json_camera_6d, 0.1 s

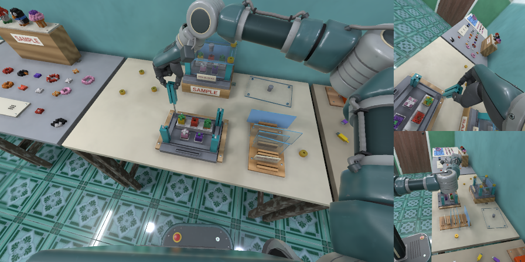R -84 -147 525, -1 54 84, -98 -19 11, 8, tips 15 29 124, 15 60 126, 7 45 63, -10 43 56, -22 42 51. Base. Head 2 57. Camera 542, 0 -55 -84
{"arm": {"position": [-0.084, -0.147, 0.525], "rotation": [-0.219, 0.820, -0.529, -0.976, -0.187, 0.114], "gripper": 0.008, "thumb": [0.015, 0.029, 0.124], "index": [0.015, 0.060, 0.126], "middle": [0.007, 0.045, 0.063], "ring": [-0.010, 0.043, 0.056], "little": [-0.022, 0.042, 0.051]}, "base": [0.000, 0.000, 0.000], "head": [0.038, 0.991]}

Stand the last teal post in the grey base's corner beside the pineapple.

{"arm": {"position": [-0.084, -0.132, 0.548], "rotation": [-0.219, 0.820, -0.530, -0.976, -0.186, 0.115], "gripper": 0.000, "thumb": [0.017, 0.049, 0.118], "index": [0.018, 0.041, 0.118], "middle": [0.007, 0.045, 0.063], "ring": [-0.010, 0.043, 0.056], "little": [-0.021, 0.042, 0.051]}, "base": [0.000, 0.000, 0.000], "head": [0.036, 0.991]}
